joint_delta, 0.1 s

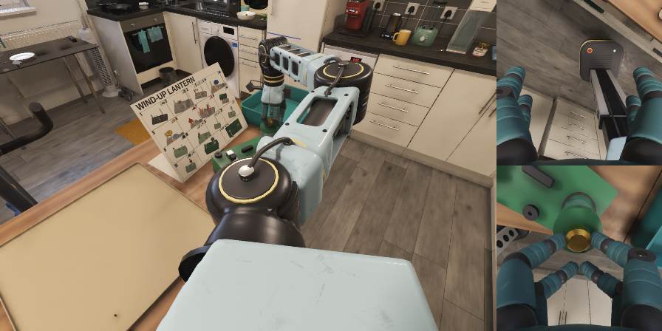R joints 80 124 -90 64 -85 88 -133, 54 -753 186, -8 2 -100, -28 -96 0, 22, tips 18 -20 131, 19 18 131, -19 8 128, -19 -8 128. L joints 125 68 -94 129 -61 104 -26, 328 226 345, 0 0 -100, 0 -100 0, 112, tips 19 66 131, 19 -66 131, -19 -66 131, -19 66 131. Torso joints 798. Base. Head -83 44. Camera 60 -83 622, 9 -71 -69, -99 -12 0

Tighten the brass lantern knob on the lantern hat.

R510499499498524517890484t501520492i500472486m500484491r500516491 L499500499501498499499500 T501 B500500500 E501500
